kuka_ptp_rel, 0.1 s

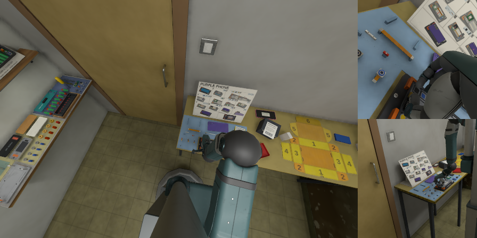R joints -87 63 119 -40 0, 70 464 25, 0 2 -100, 5 100 2, 5, tips 17 32 106, 18 61 107, 7 44 74. Torso joints 802. Base. Head 100 66. Camera -71 231 908, -7 40 -91, 98 18 0

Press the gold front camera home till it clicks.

PTP_REL {A1 -0.01, A2 0.25, A3 -0.08, A4 -0.03, A5 0.22}
GRIP(5.4)
